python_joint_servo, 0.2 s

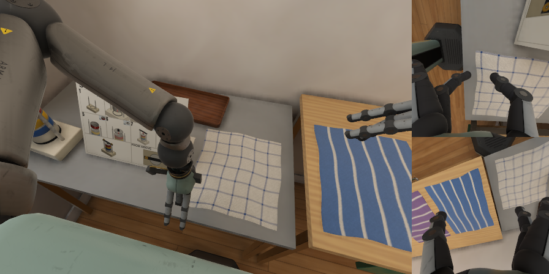R joints 157 52 -130 125 -84 39 75, 404 -295 394, 1 0 -100, 24 97 0, 126, tips 0 -76 145, 23 103 129, 0 74 147, -23 103 129. L joints 104 29 -122 136 -63 -9 11, 335 135 105, 0 -1 -100, 100 0 0, 35, tips 0 28 145, 23 -101 130, 0 -25 147, -23 -102 130. Torso joints 749. Base. Camera 127 21 687, 59 14 -80, 24 -97 0
right.servo_j([2.739, 0.909, -2.275, 2.177, -1.464, 0.677, 1.304])
right.gripper.move(0.126)
right.move_thumb(0.000, -0.076, 0.145)
right.move_index(0.023, 0.103, 0.129)
right.move_middle(0.000, 0.074, 0.147)
right.move_ring(-0.023, 0.103, 0.129)
left.servo_j([1.822, 0.506, -2.135, 2.378, -1.099, -0.159, 0.198])
left.gripper.move(0.035)
left.move_thumb(0.000, 0.028, 0.145)
left.move_index(0.023, -0.101, 0.130)
left.move_middle(0.000, -0.025, 0.147)
left.move_ring(-0.023, -0.102, 0.130)
torso.move(0.749)
base.move(0.000, 0.000, 0.000)

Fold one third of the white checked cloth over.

right.servo_j([2.741, 0.911, -2.276, 2.178, -1.465, 0.677, 1.303])
right.move_middle(0.000, 0.073, 0.147)
right.move_ring(-0.023, 0.102, 0.129)
left.servo_j([1.822, 0.503, -2.134, 2.378, -1.100, -0.159, 0.199])
left.move_index(0.023, -0.103, 0.129)
left.move_middle(0.000, -0.026, 0.147)
left.move_ring(-0.023, -0.103, 0.129)
